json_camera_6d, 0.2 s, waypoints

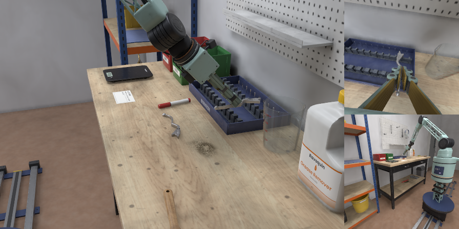R 207 -51 1235, 66 55 51, 31 42 -85, 5. Base. Camera 970, -2 -90 -43
{"arm": {"position": [0.207, -0.051, 1.235], "rotation": [0.685, -0.721, -0.102, 0.311, 0.416, -0.855], "gripper": 0.005}, "base": [0.000, 0.000, 0.000]}

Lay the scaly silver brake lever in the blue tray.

{"arm": {"position": [0.231, -0.057, 1.252], "rotation": [0.703, -0.687, -0.184, 0.184, 0.426, -0.886], "gripper": 0.000}, "base": [0.000, 0.000, 0.000]}
